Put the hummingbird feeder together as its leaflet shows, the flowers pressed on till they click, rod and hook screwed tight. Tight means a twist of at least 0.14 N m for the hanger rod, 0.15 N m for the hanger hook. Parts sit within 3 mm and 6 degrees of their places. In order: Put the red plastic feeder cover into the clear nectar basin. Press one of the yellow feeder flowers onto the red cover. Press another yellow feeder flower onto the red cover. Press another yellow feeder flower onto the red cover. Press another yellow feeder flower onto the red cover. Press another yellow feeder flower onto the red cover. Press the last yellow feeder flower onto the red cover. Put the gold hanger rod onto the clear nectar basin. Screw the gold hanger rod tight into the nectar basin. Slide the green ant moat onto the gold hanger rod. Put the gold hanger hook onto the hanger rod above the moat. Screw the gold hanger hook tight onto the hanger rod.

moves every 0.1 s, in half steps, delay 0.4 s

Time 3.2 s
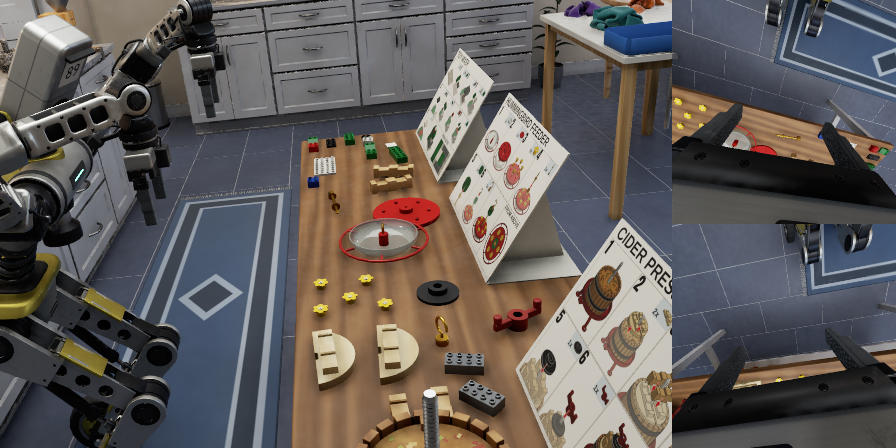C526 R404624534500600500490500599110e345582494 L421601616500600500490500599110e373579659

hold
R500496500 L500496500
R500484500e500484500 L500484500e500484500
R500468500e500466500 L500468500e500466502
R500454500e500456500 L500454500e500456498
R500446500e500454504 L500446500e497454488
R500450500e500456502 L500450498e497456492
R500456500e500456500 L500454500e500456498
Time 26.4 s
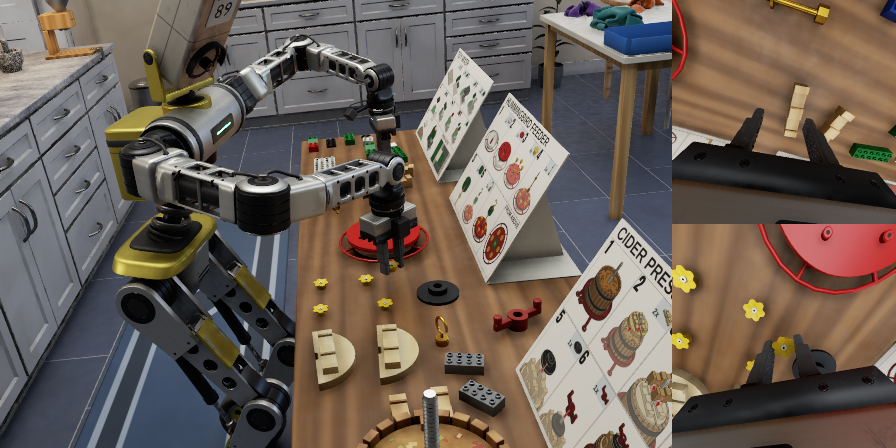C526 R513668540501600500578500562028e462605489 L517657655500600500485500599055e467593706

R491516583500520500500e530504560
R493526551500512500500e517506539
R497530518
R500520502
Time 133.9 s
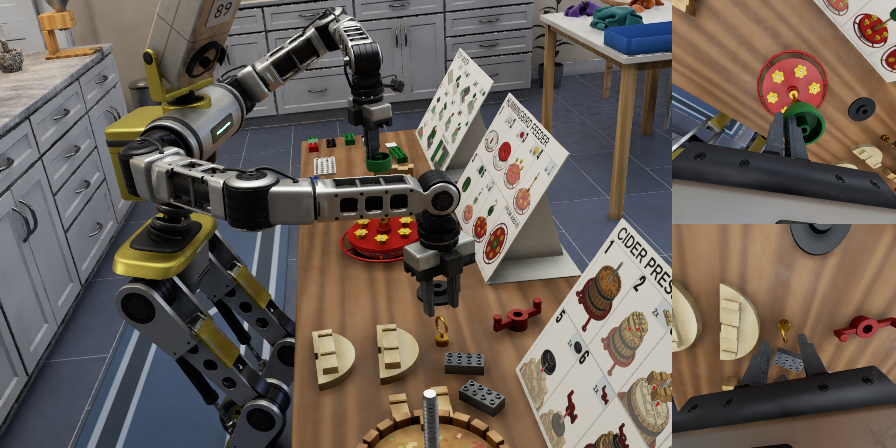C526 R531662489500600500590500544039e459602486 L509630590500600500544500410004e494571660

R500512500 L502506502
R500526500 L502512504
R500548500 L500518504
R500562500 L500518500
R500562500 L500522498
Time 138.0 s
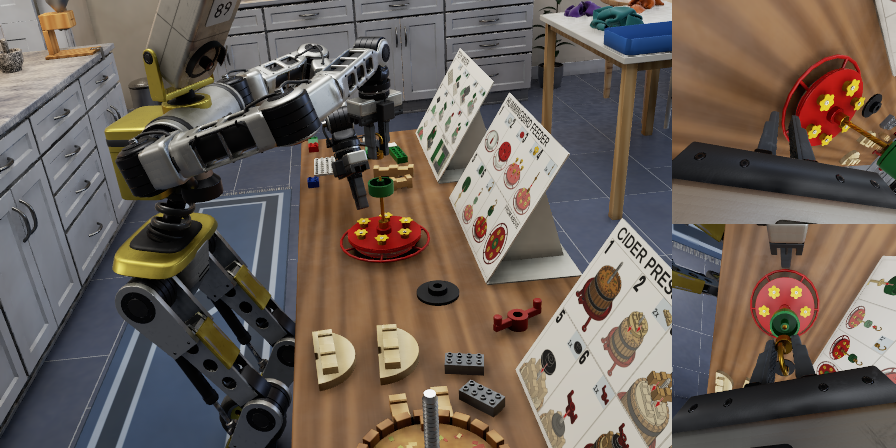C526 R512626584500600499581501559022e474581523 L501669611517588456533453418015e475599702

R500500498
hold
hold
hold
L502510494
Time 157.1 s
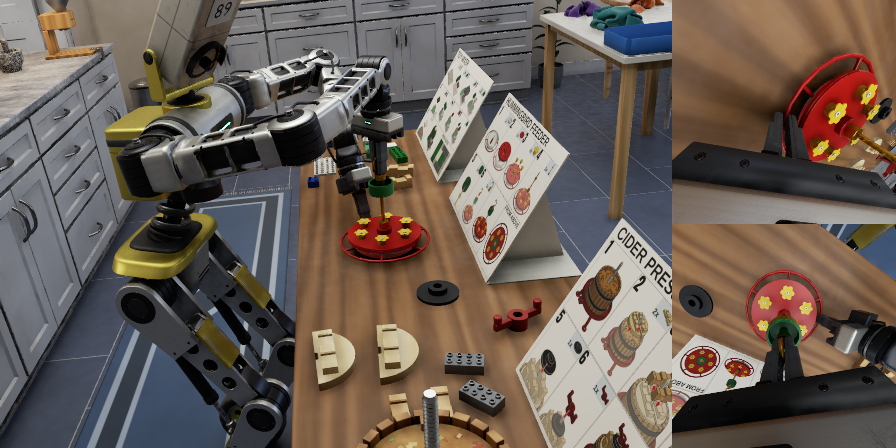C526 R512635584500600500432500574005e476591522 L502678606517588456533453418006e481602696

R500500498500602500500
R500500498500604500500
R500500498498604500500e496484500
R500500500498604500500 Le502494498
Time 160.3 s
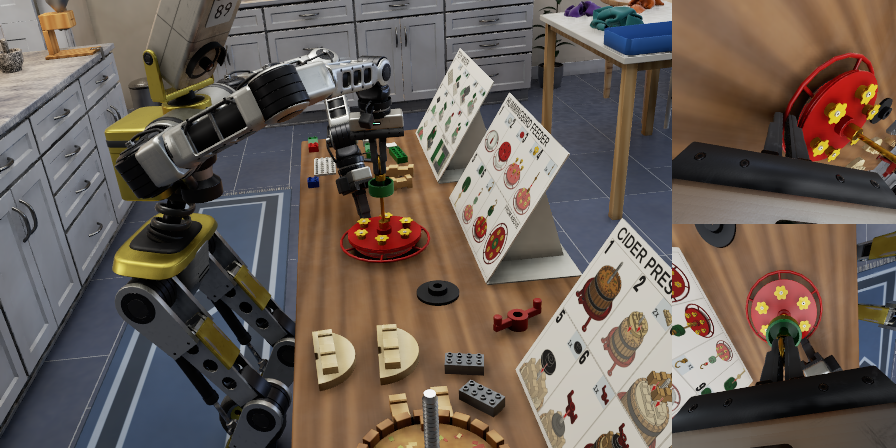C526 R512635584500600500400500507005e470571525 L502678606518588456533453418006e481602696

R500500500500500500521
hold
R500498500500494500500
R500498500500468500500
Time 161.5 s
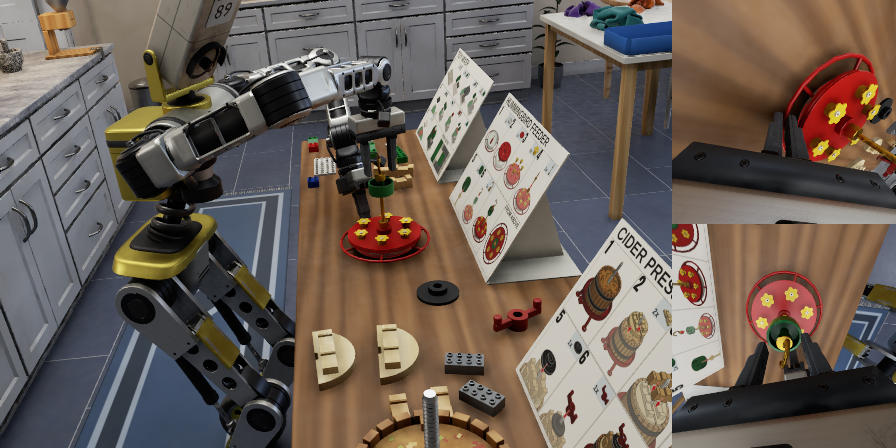C526 R512635584500600500411500454047e471574524 L502678606517588457533453418006e481602696

R500500500500396500500
R500500500500396500500
R500500500500396500500
R500502500500396500500e504508502
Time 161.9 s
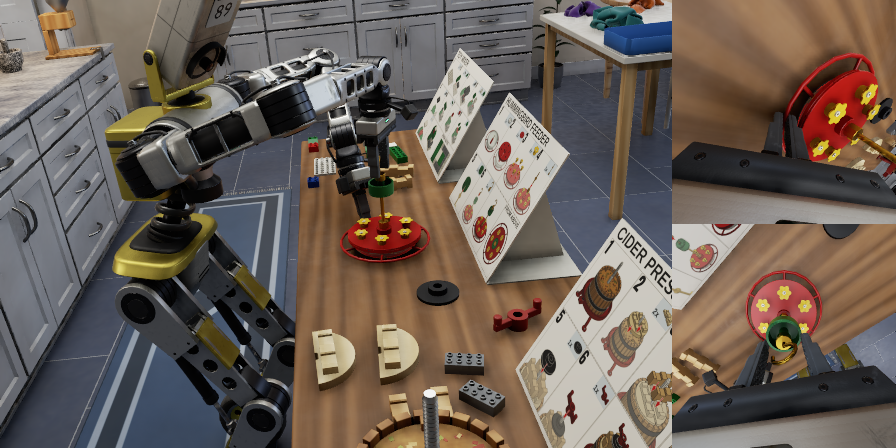C526 R512635583500600500468500405047e473578523 L502678606517588457533453418006e481602696

R500500500500396500500
R500500502500396500500
R500500500500396500500
R500500500500396500500
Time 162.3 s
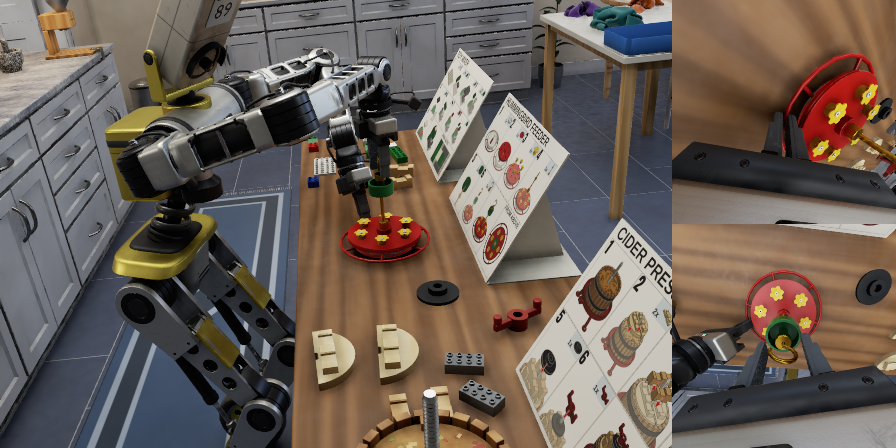C526 R512635583500600500543500410047e474582522 L502678606517588457533453418006e481602696

R500500500500396500500
R500500500500396500500
R500500500498396500500
R500500500498396500500
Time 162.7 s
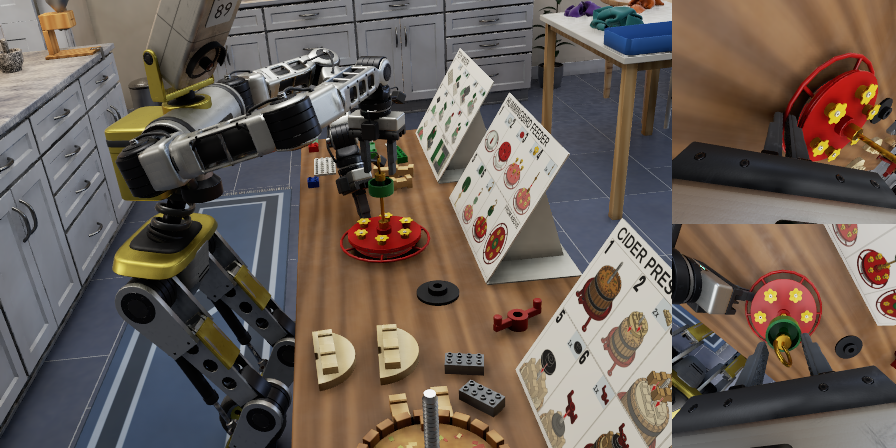C526 R512635584500600500594500465047e474584522 L502678606517588457533453418006e481602696

R500500502500396502500
R500502500500396502500
R500500500500396500500
R500500500500396500500
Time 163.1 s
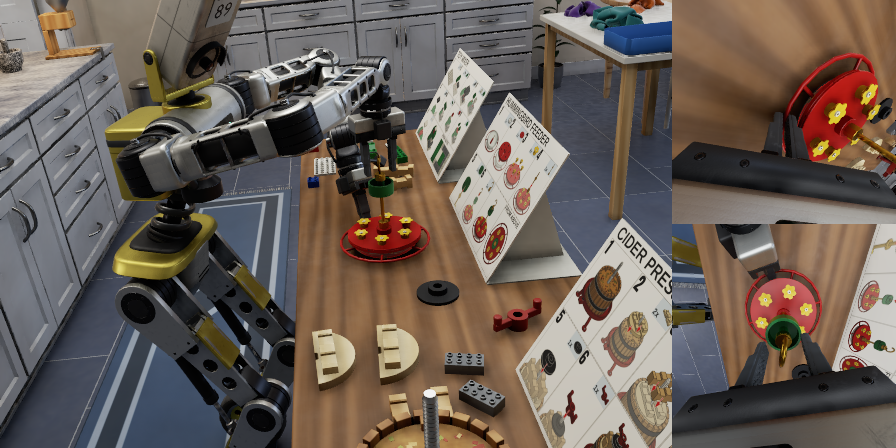C526 R512635583500600499592500540047e475586522 L502678606517588457533453418006e481602696

R500500500500396500500
R500500500500396500500
R500500500500398500500
R500500500500408500500
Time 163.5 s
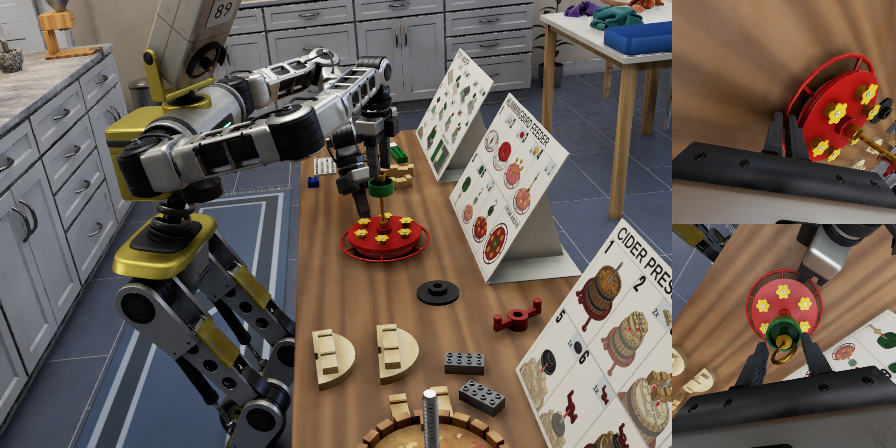C526 R512635584500600500538500593047e476589522 L502678606517588457533453418006e481602696

R500500500500424500500
R500500500500454500500
hold
hold
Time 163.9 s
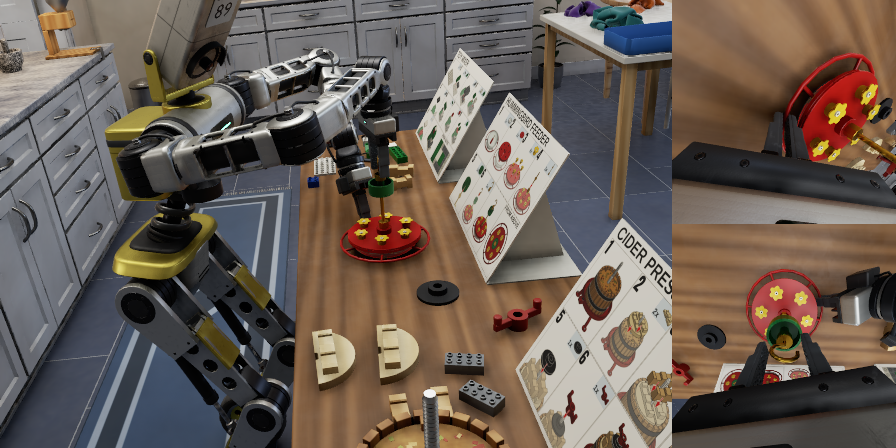C526 R512635584500600500463500593047e476590522 L502678606517588457533453418006e481602696

R500500500500500500460
R498500500500500500460
R500500500498502500474
hold
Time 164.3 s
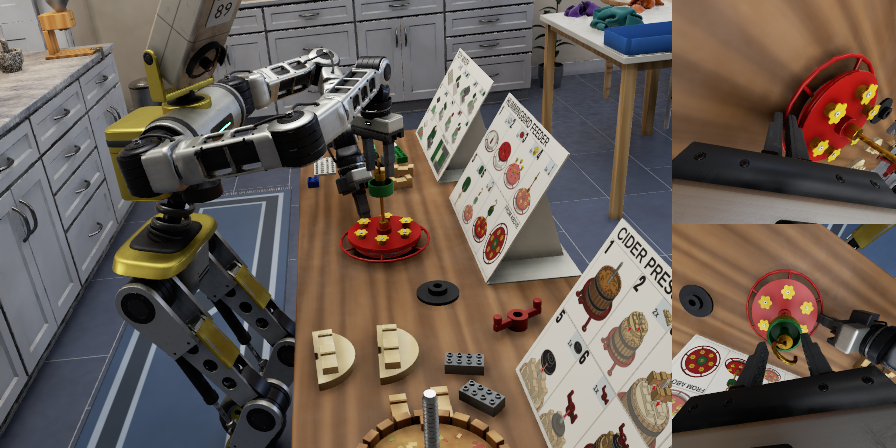C526 R512635584500600500432500574047e476591522 L502678606517588457533453418006e481602696

R502500500500500500500
hold
R500500500500504500500
R500500500500530500500
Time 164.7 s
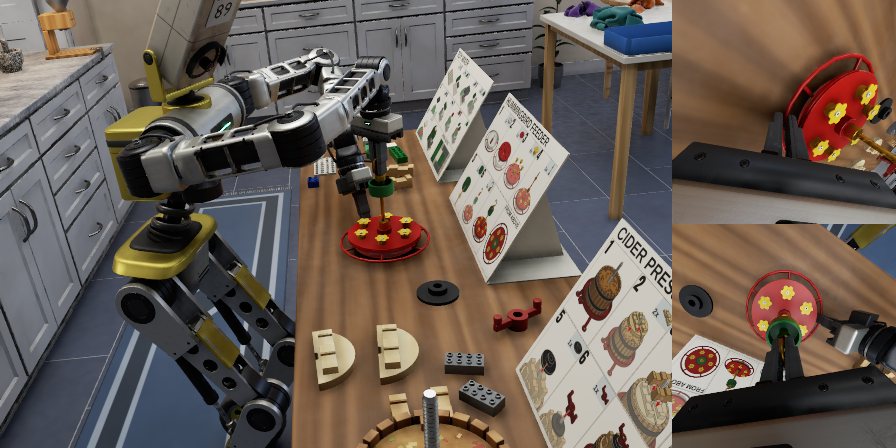C526 R512635584500600500432500574005e476591522 L503678606518588457533453418006e481602696

R500500500500560500500
R502500500500584500500e498488500
R502500500500598500500
R502500500498604500500
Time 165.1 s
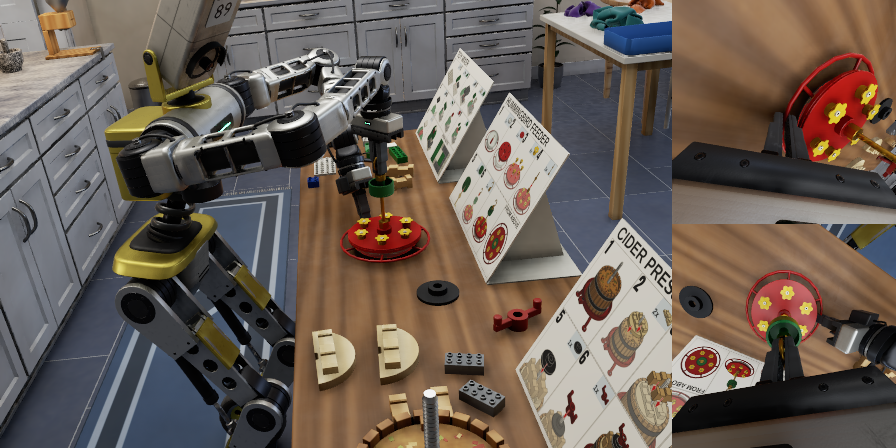C526 R512635584500600500434500575005e476591522 L503678606518588457533453418006e481602696

R500500498498604500500
R500500498500604498500
R500500498500604498500
R502500498498604500500
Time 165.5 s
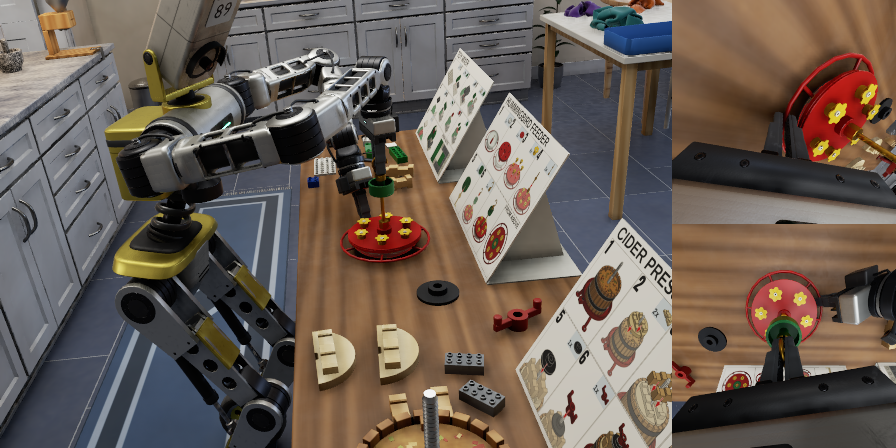C526 R512635584500600500484500599005e476589522 L503677606517588457533453418006e481601696

R502500498498604500500
R502500498498604500500
R500500498498604500500
R500500498498606500500
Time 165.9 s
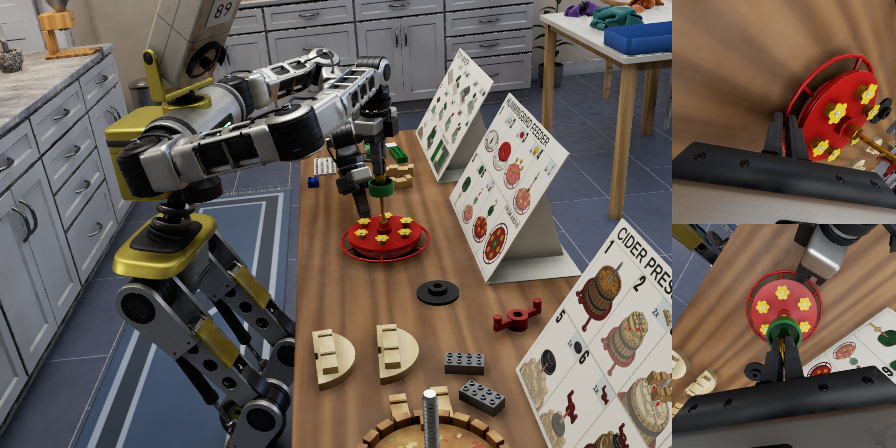C526 R512635584500600500557500582005e475588522 L503677606518588457533453418006e481601696

R500500498498606498500
R500500498498604500500e496482502
R500500498498604500500
R500500498498604500500
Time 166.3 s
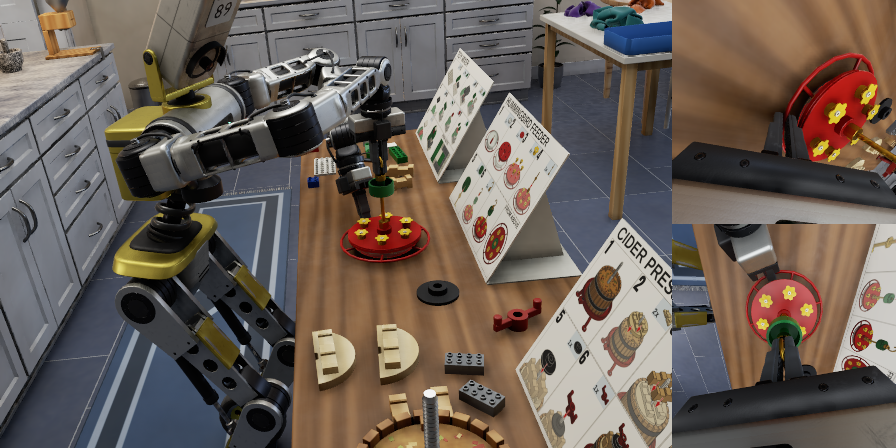C526 R512635584500600500598500520005e475586522 L503677606518588457533453418006e481601696

R500500498498604500500
R500500498498604500500
R500500498498604500500
R500500498498604500500
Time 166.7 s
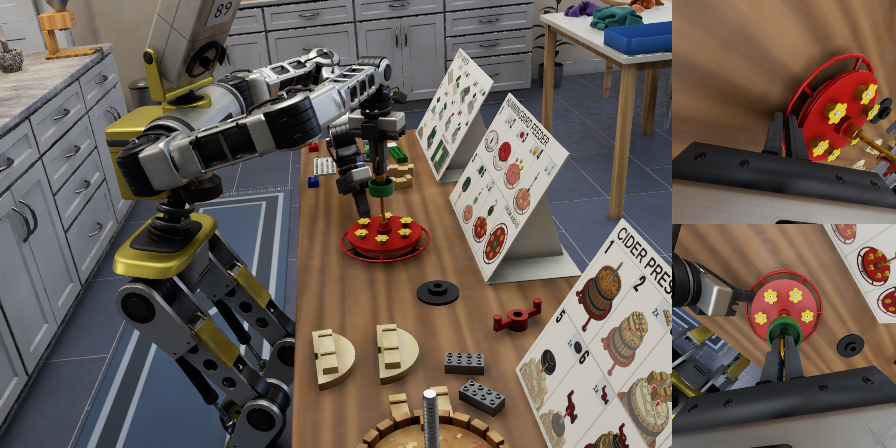C526 R512635584500600500589500454005e474583522 L503677606518588457533453418006e481601696

R500500498498604500500
R500500500498604500500
R500500500498604500500
R500500500500604500500e492478507
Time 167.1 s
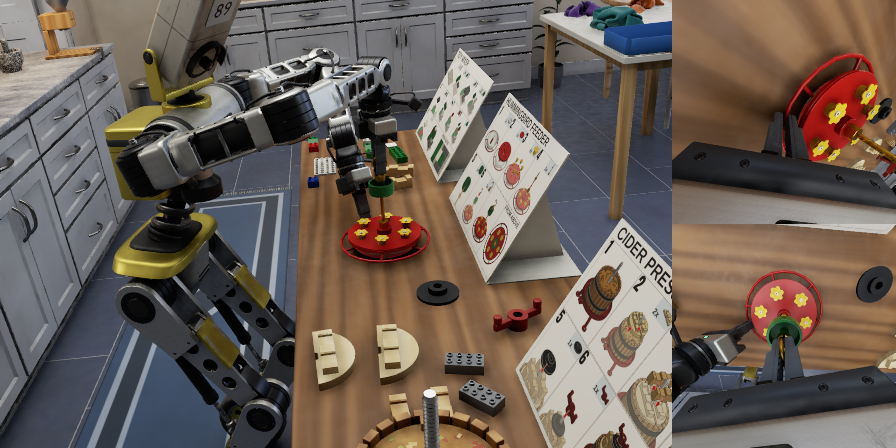C526 R512635584500600500523500403005e474581522 L503678606518588456533453418006e481601696

R500500500500604500500
R500500500498604500500
R500500500500602500500
R500500500500592500500
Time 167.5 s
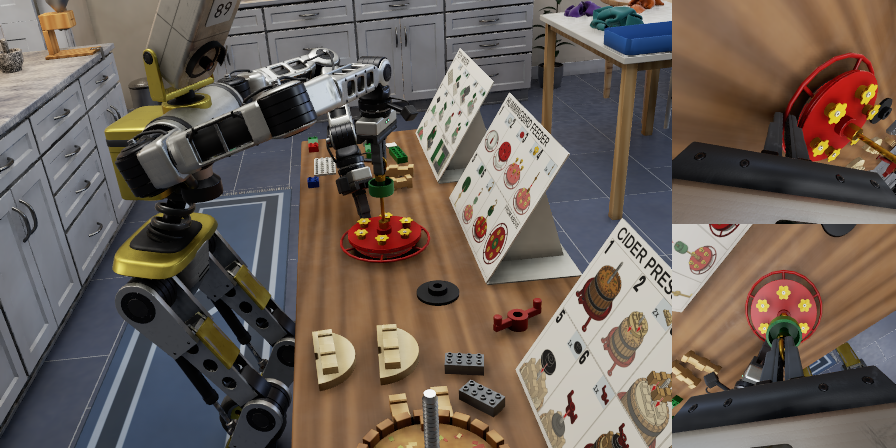C526 R512635584500600500457500410005e473578523 L503678606518588456533453418006e481601696

R500500500498576500500
R500500500498546500500
hold
hold
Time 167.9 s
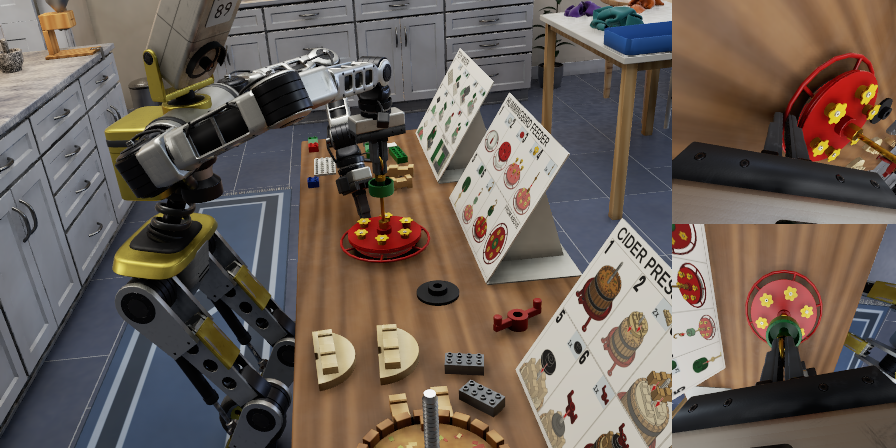C526 R512635584500600500404500474005e471573524 L503678606517588457533453418006e481601696

R500500500500500500500
hold
hold
R502500500498500500540
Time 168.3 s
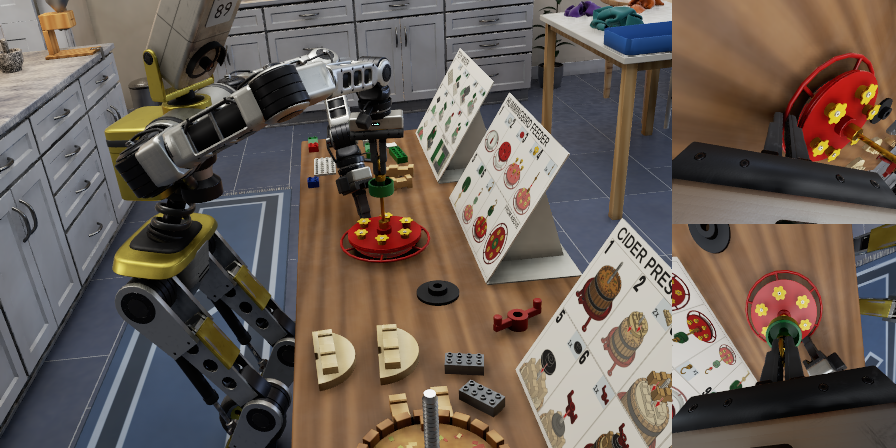C526 R512635584500600500400500510005e470572525 L503678606517588456533453418006e481602696

R502500500500500500540
R500500500500500500533
hold
R500500500500494500500
R500500500500470500500
R500500500500440500500
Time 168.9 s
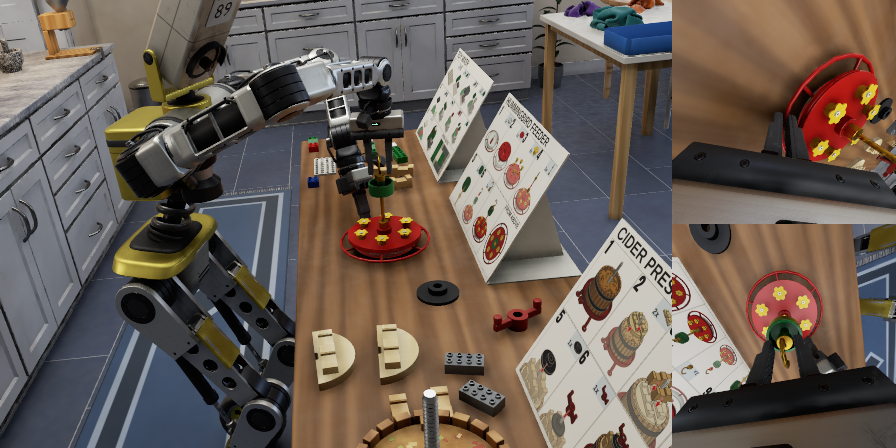C526 R512635584500600500401500510044e471572525 L503678606517588456533453418006e481601696

R500500500500416500500
R500500500500402500500
R500500500500398500500
R500502500500396500500
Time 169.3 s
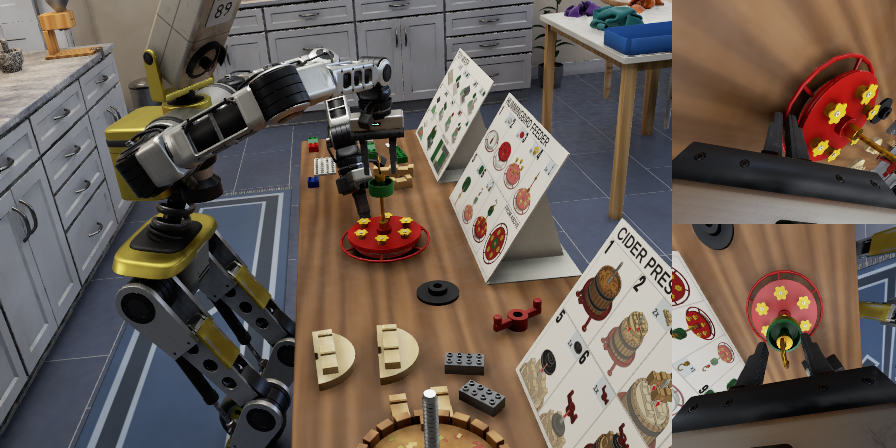C526 R512635584500600500400500501046e471572525 L502678606517588456533453418006e481601696

R500500500500396500500
R500500500500396500500
R500500500500396500500
R500500500500396500500
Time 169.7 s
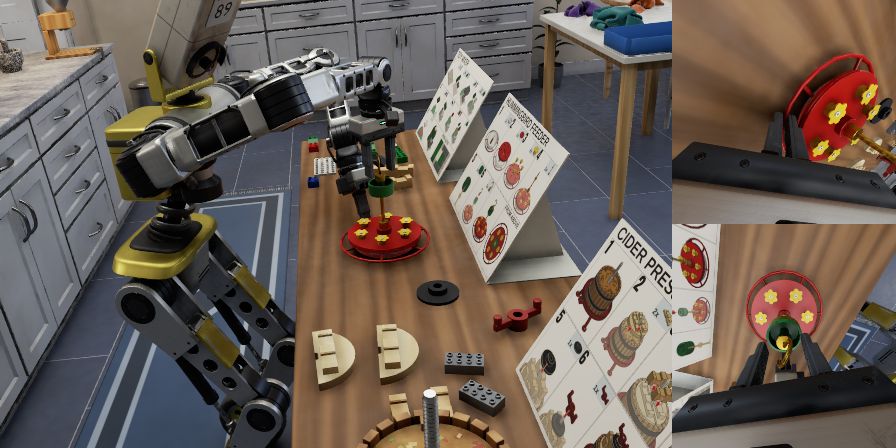C526 R512635584500600500422500438046e472576524 L502678606517588456533453418006e481602696

R500500500500396500500
R500500500500396500500
R500500500500396500500
R500500500500396500500
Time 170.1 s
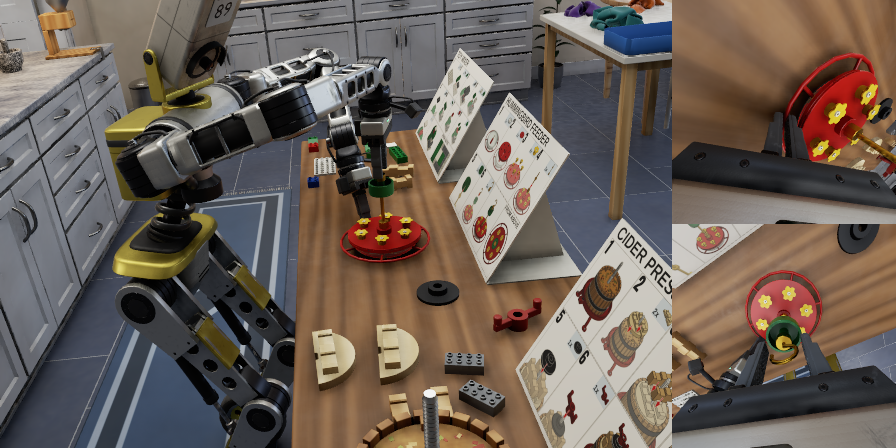C526 R512636584500600500487500401046e473580523 L502678606517588456533453418006e481602696

R498502500500396500500
R500500500500396500500
R500500500500396500500
R500500502500396500500
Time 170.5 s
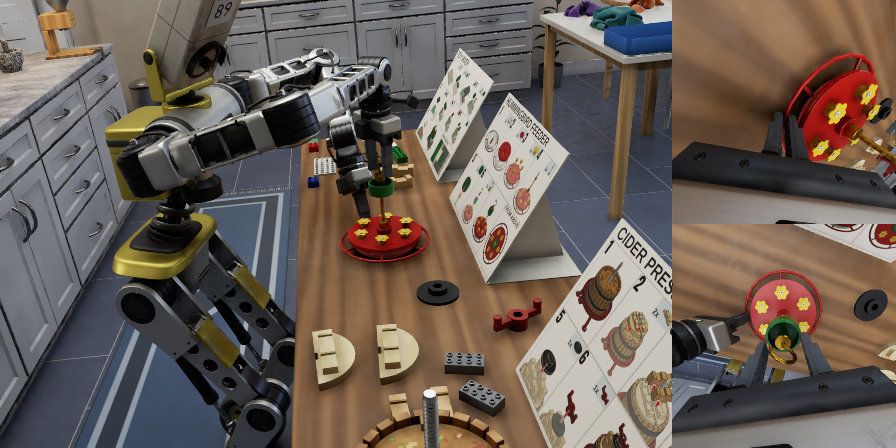C526 R512635584500600500560500420046e474583522 L502678606517588456533453418006e481602696

R500500500500396500500
R500500500500396502500e500502500
R500500500500396500500
R500500500500396500500
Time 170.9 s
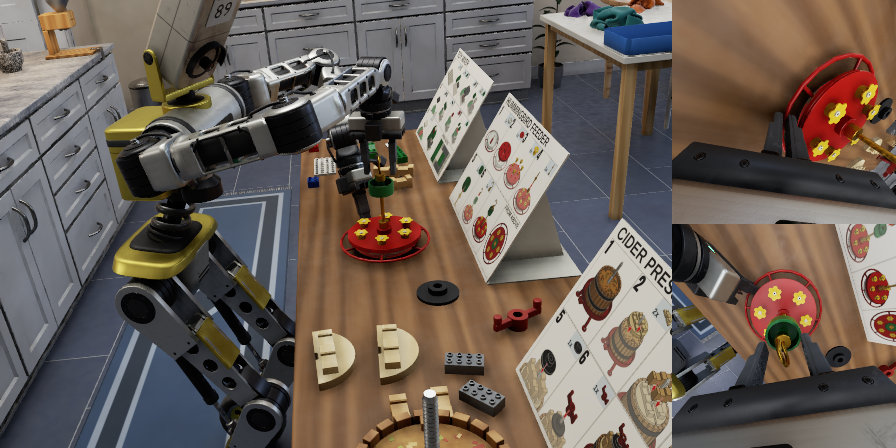C526 R512636584500600500599500484046e475586522 L502678606517588456533453418006e481601696

R500500500500396500500
R500500500500396500500
R498500500500396500500
R500500500500396500500
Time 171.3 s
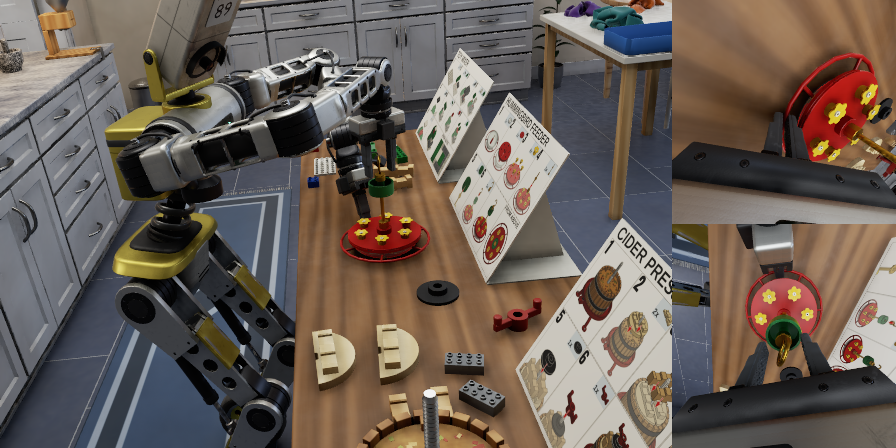C526 R512635584500600500582500557046e475587522 L502678606517588456533453418006e481601696

R500500500500396500500
R500500500498398500500
R500500500498408500500
R500500500500424500500
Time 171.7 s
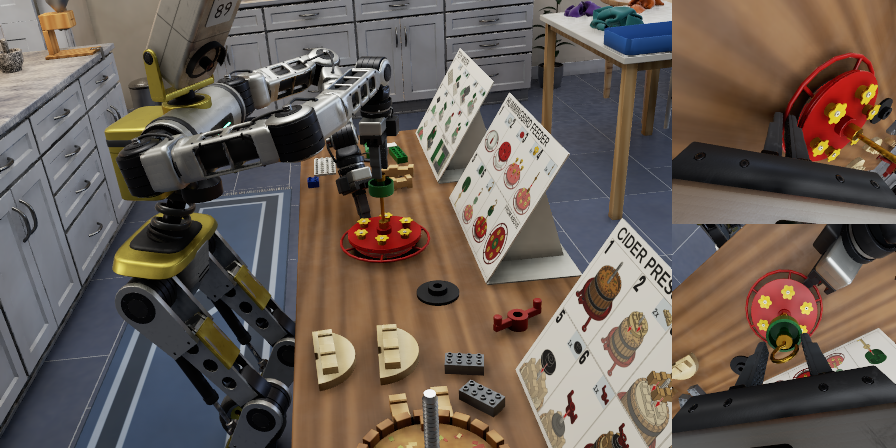C526 R512635584500600500519500598046e476589522 L502678606517588456533453418006e481601696

R500500500500456500500
R500500500500484500500
hold
R500500500500500500460
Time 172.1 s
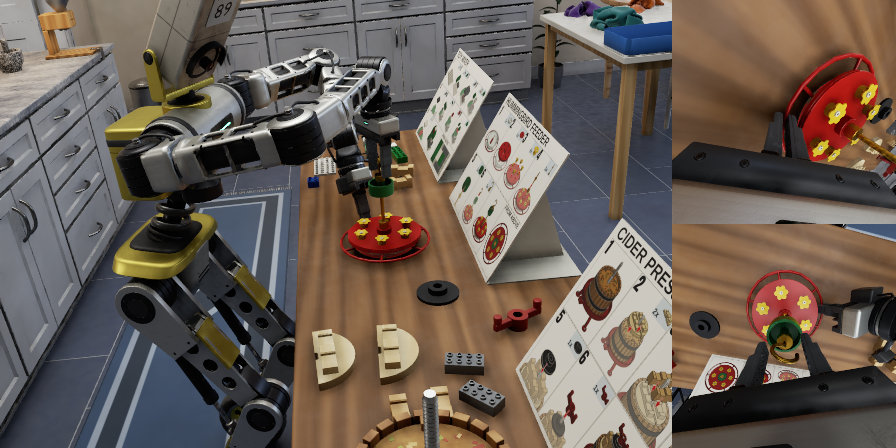C526 R512635584500600499449501586046e476590522 L502678606517588456533453418006e481601696

R500500500500500500460
R500500500500500500469
hold
R500500500500506500500
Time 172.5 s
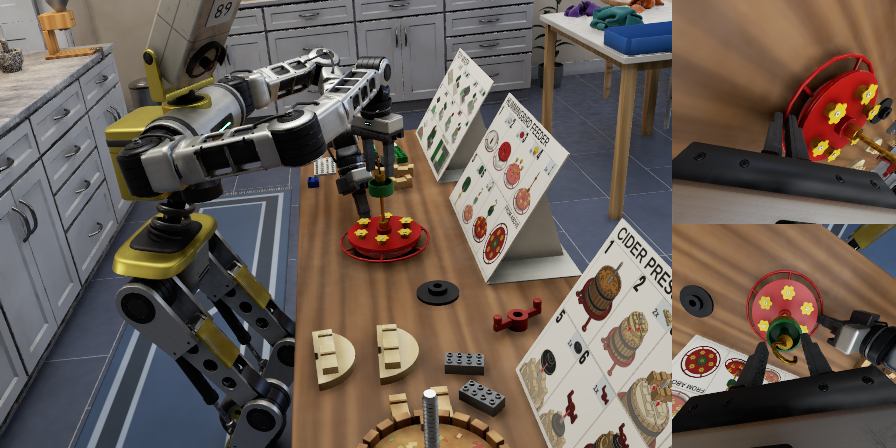C526 R512635584500600499432501574046e476591522 L502678606517588457533453418006e481601696

R500500500500528500500
R502500500500554500500
R502500498500578500500
R500500498500592500500
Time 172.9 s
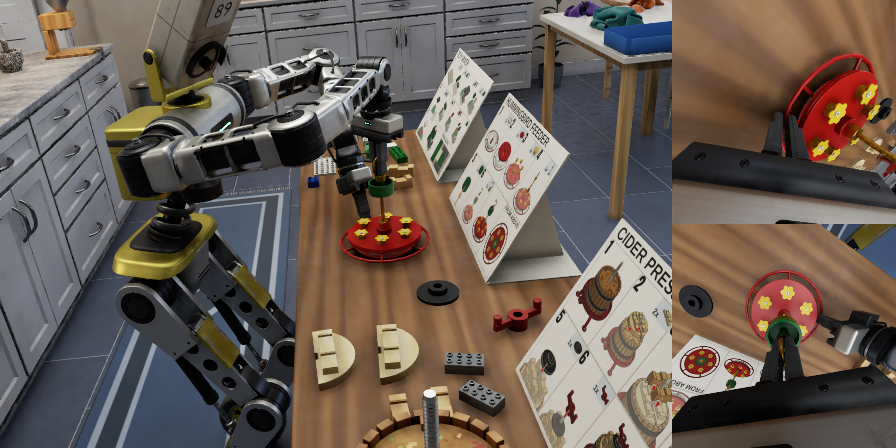C526 R512635584500600500432500574005e476591522 L503678606518588456533453418006e481601696

R500500498500596498500
R500502500498596500500
R502500500498598500500
R500500500498598498500
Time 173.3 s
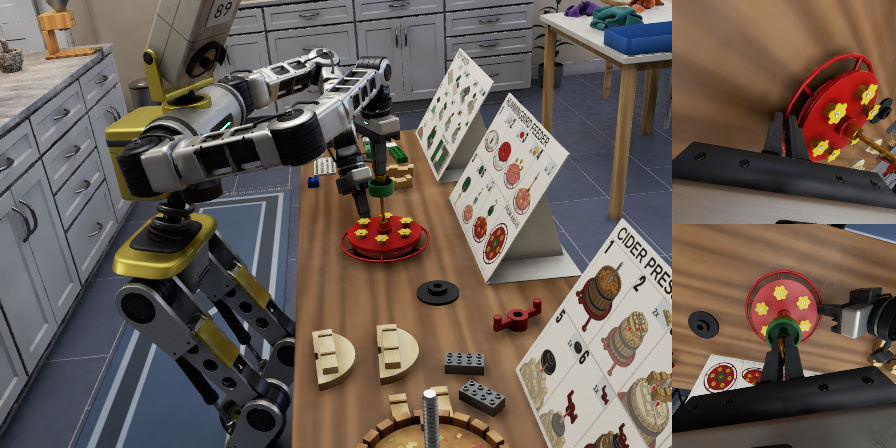C526 R512635584500600500455500589005e476590522 L503678606517588456533453418006e481601696

R500500498500598498500
R502500498500596500500e498488500
R502500500498596500500
R500500500498596498500
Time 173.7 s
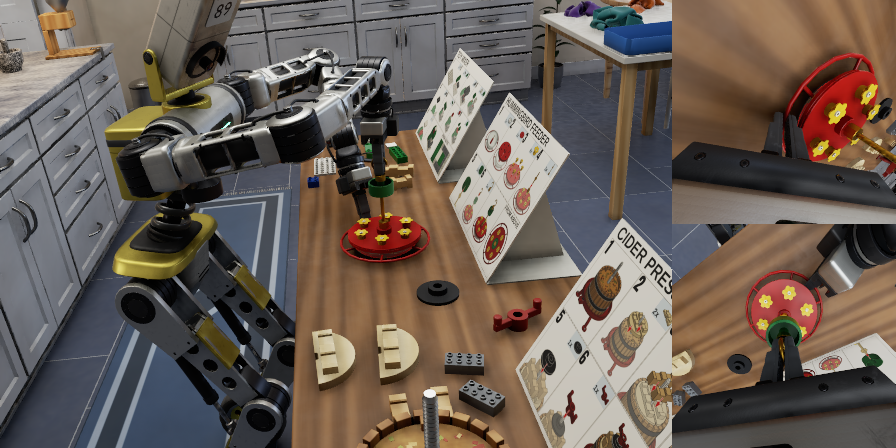C526 R512635584500600500533500595005e476589522 L502678606517588456533453418006e481601696

R500502498498586498500
R502500498498570500500
R502500498498542500500
hold
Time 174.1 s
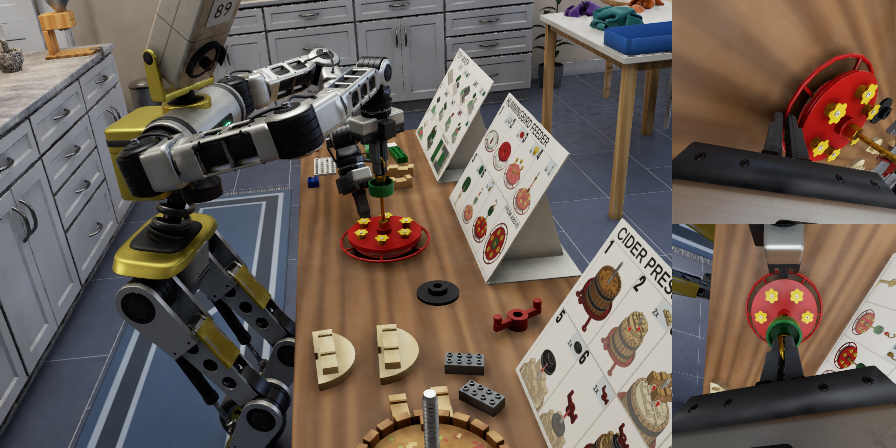C526 R512635584500600500587500550005e475587522 L502678606517588456533453418006e481601696

R500502498500506500500
hold
hold
R502500500498522500500
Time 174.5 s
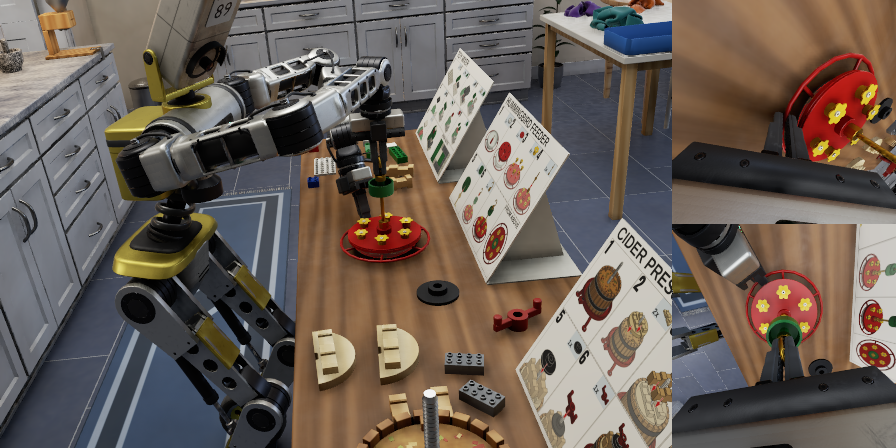C526 R512635584500600500600500504005e475586522 L503678606517588456533453418006e481601696

R502500500498538500500
R502500498500530498500
hold
hold
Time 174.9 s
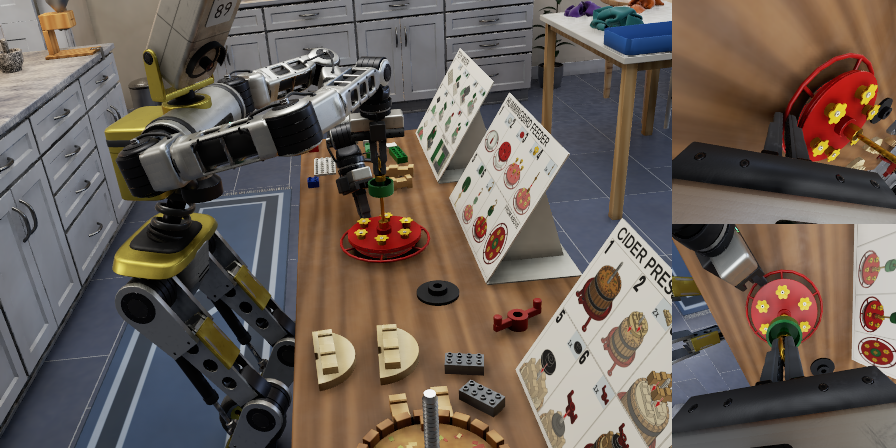C526 R512636584500600500600500502005e475586522 L503678606517588456533453418006e481601696

hold
R502500500500504500525 L498500500500500500514
L498500500500500500510
hold
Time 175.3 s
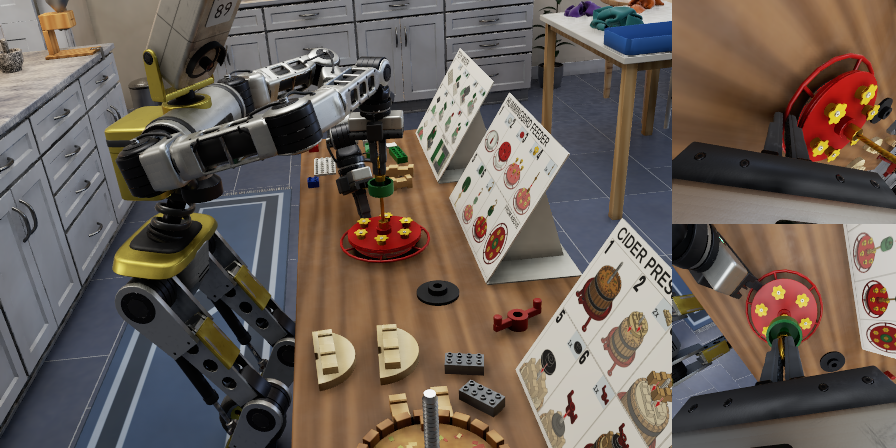C526 R512635584500600500599500485005e475585522 L503678606517588456533453418006e481601696

hold
hold
hold
hold
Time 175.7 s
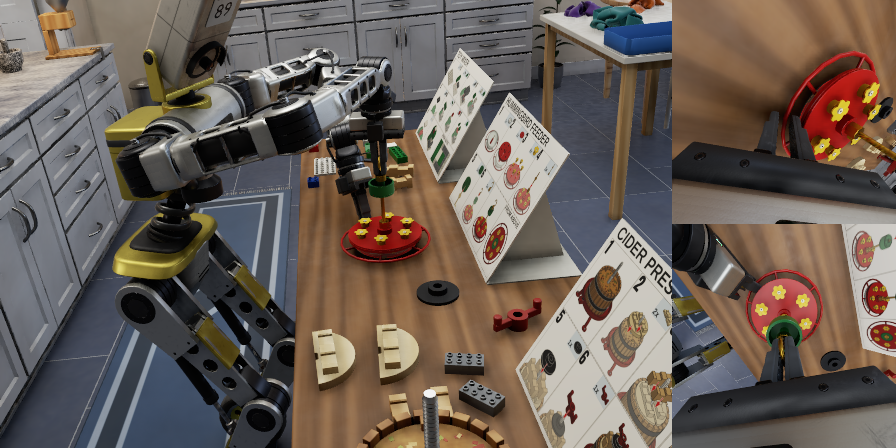C526 R512635584500600500599500484005e475585522 L502678606517588456533453418016e481601696

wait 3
R500494500 L498494502
R500480500 L497482508
R500454500 L493464516
R498426500 L492448525
R482422493500498500530 L488434529500500500540
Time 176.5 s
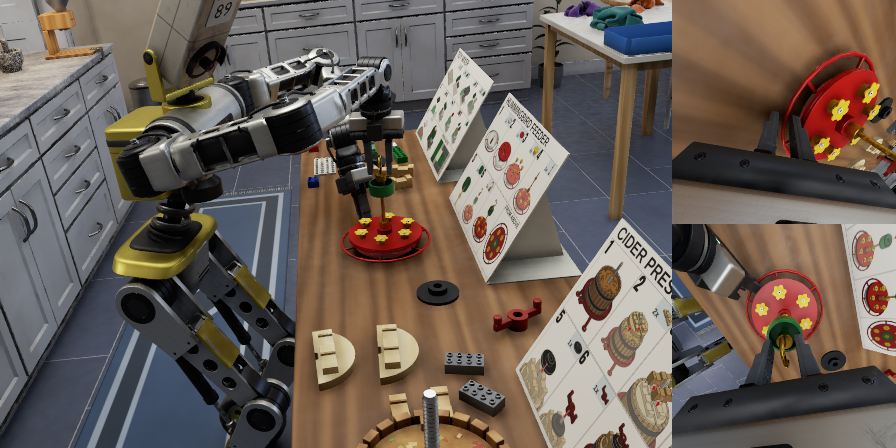C526 R512635584500600500599500483030e475585522 L502678606517588456533453418016e481601696

R453440479 L488424529500500500540
R428474467 L489430523500500500540
R415508462e475490429 L495448514500500500511e475484516
R411532460 L497470508
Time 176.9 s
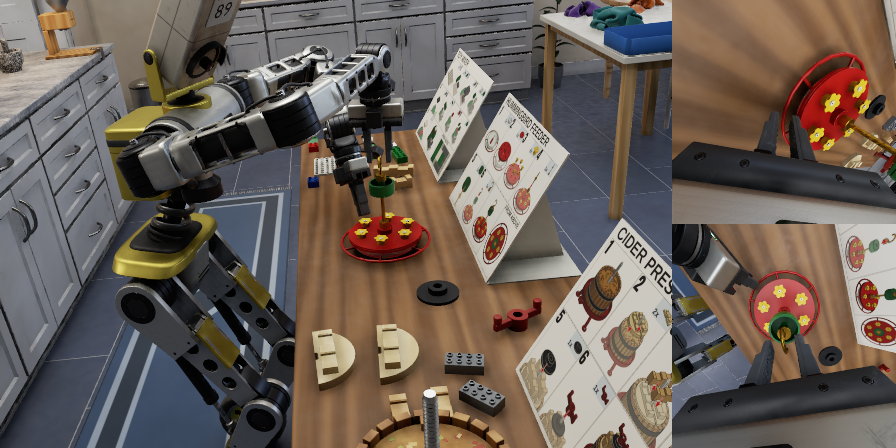C526 R512626583500600500599500483030e474581523 L501670610518588456533453418016e476599701

R407540458
R409540460
R413538462
R428532467
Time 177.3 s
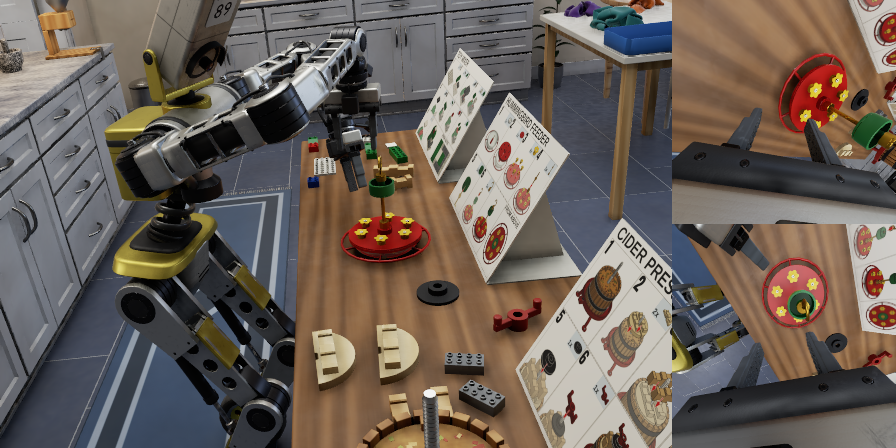C526 R498619578500600500599500484060e469576513 L499656615518588456533453418060e468596707

R448522477
R471512488
hold
R496502498
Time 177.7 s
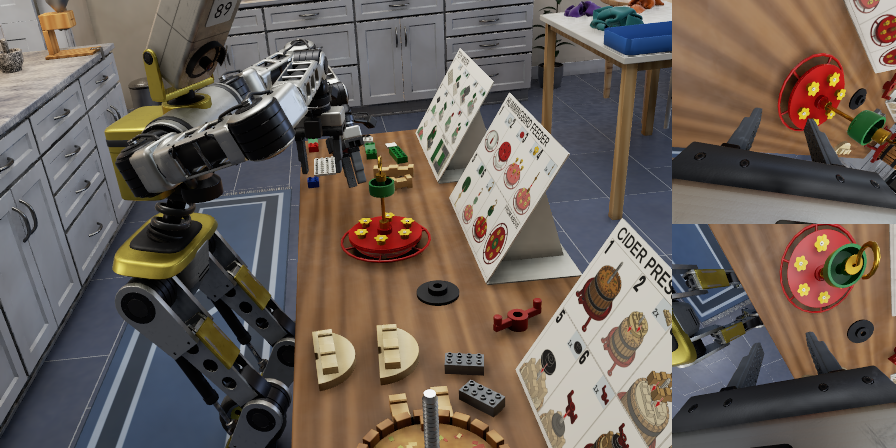C526 R479627569501600500599499484060e464579499 L499655615518588456533453418060e467596707

hold
R500500500
hold
hold
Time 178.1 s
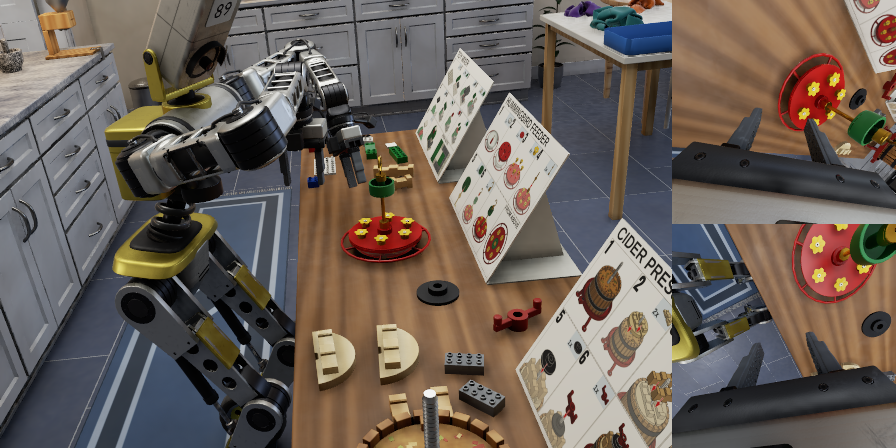C526 R472630566500600500599500484060e462580495 L499655615518588456533453418060e467596707

hold
hold
hold
hold
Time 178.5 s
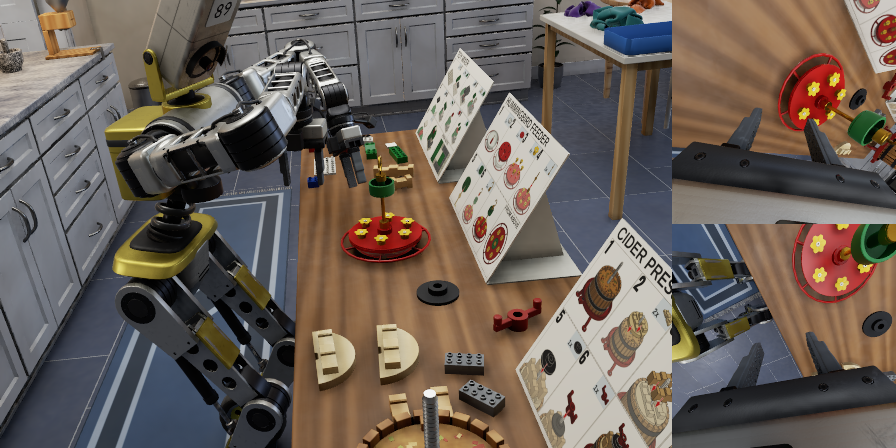C526 R472630566500600500599500484060e462580495 L499655615518588456533453418060e467596707

hold
hold
hold
hold
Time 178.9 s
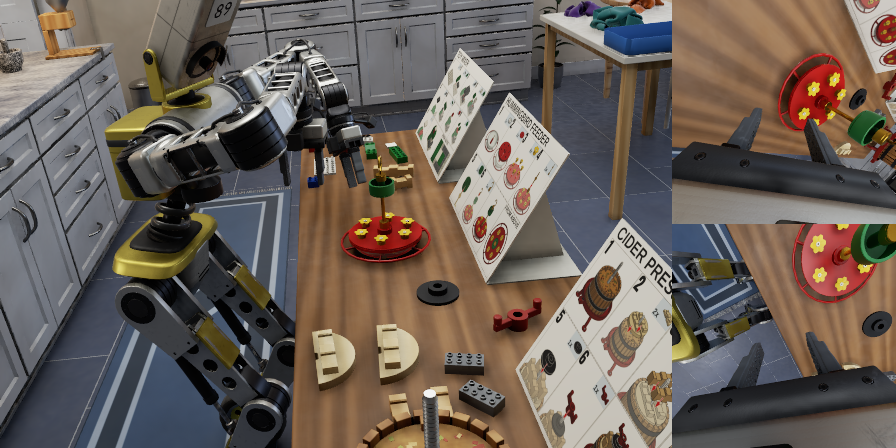C526 R472630566500600500599500484060e462580495 L499655615518588456533453418060e467596707

done
